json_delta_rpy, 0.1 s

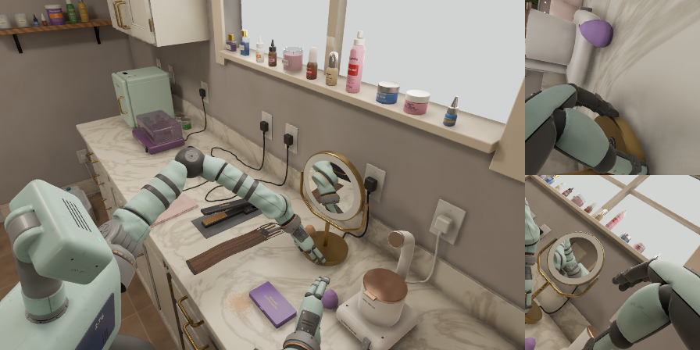R 568 127 211, 21 74 -64, 18 62 77, 81, tips 13 -10 103, 18 89 104, 4 90 105. L 555 469 19, 29 31 -91, -73 68 0, 66, tips 16 -1 106, 18 -72 107, 5 -88 105. Camera 538 -352 809, -14 84 -52, 99 16 -1

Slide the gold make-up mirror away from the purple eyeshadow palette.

{"left": {"rotation": {"roll": 0.0, "pitch": -0.1, "yaw": -0.2}, "grip": 0.62, "thumb": {"thumb_x": -0.2, "thumb_y": 2.8, "thumb_z": 0.7}, "index": {"index_x": 0.1, "index_y": -2.1, "index_z": 0.3}, "middle": {"middle_x": 0.3, "middle_y": -1.3, "middle_z": 0.4}}}
